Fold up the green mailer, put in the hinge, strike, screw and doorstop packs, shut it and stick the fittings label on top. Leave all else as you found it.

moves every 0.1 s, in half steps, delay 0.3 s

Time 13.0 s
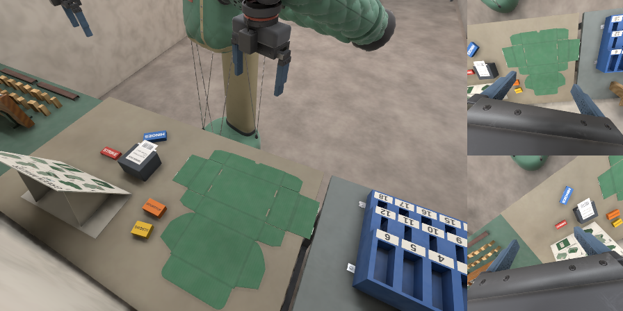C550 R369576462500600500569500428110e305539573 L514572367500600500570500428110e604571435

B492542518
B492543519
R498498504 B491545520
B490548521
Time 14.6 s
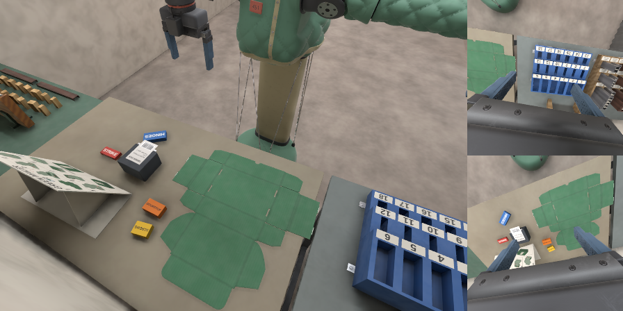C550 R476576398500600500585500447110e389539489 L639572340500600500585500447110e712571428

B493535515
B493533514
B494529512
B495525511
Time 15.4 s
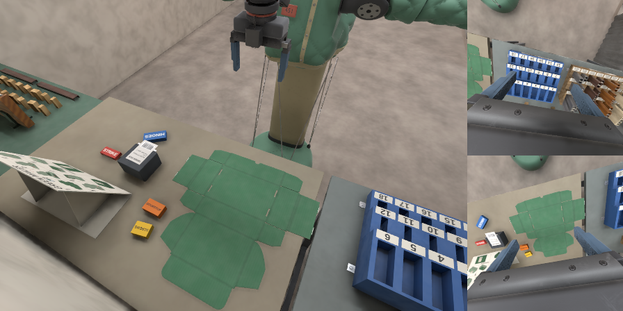C550 R515576383500600500589500454110e419539468 L682572339500600500589500454110e746571432

B499506503
hold
hold
hold
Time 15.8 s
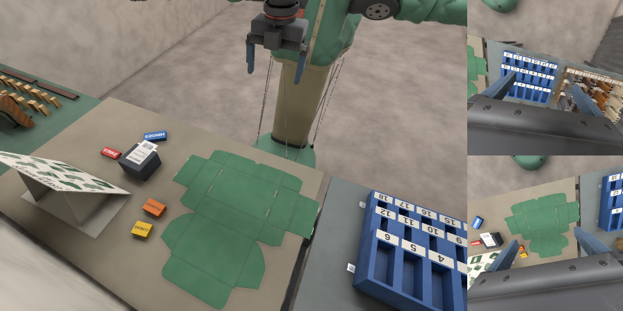C550 R523576380500600500589500455110e426539462 L691572338500600500590500456110e754571433

hold
hold
hold
hold
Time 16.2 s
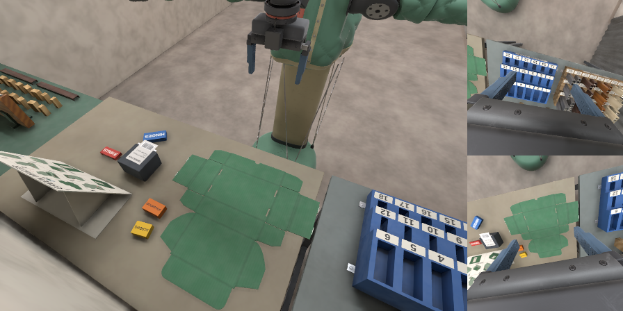C550 R522576380500600500589500455110e427539462 L691572339500600500590500456110e755571433

hold
hold
L498496504
hold
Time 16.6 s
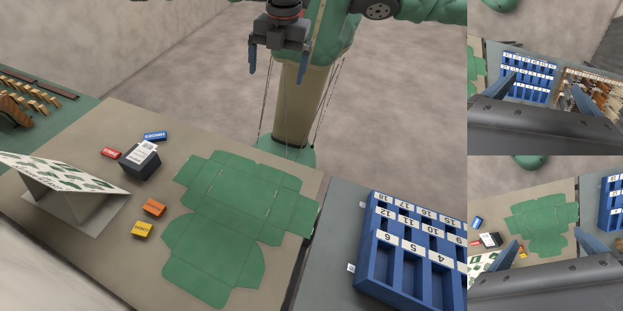C550 R523576380500600500590500455110e427539461 L691572339500600500590500456110e755571434

hold
L500500504
L500502504499498502500
L501502503
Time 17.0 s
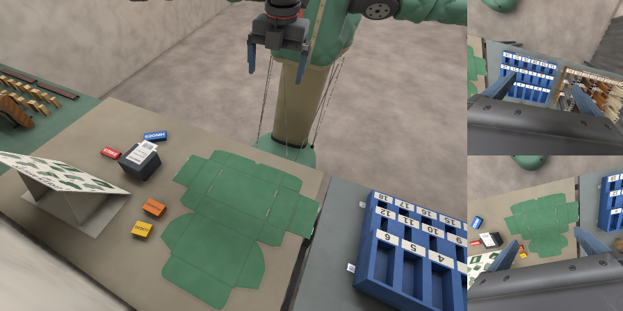C550 R523576380500600500589500455110e427539462 L691572339500600500590500456110e755571434

L501502503502498501500
L499504502502498501500
L499506502501498503500
L501508503500498504500
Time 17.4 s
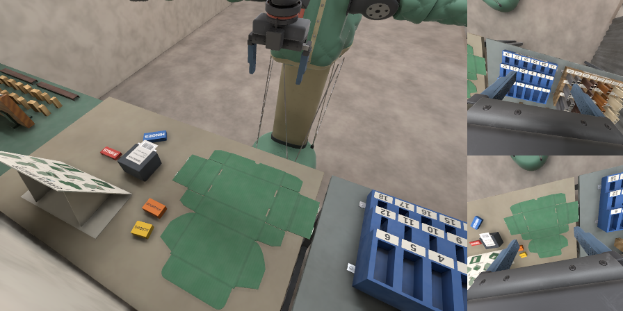C550 R523576380500600500589500455110e427539462 L692573339499600501590501457110e755572434

L501510503500498504500
L501512503501498503500e497506497
L501512503501496503500e496508494
L499512502500496504500e496508494
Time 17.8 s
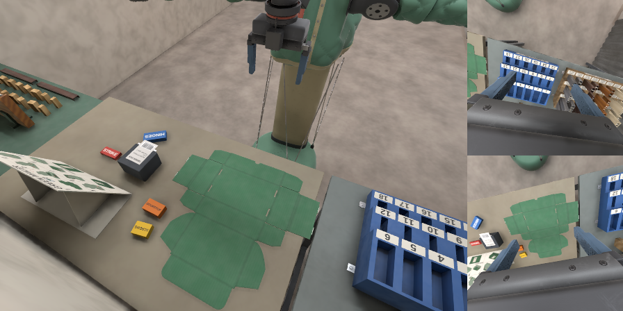C550 R523576380500600500589500455110e427539462 L692576338496600501591504458110e755573435

L499516502502496505500
L499518502502496505500
L497518501502496505500
L496520500502496505500e496508494
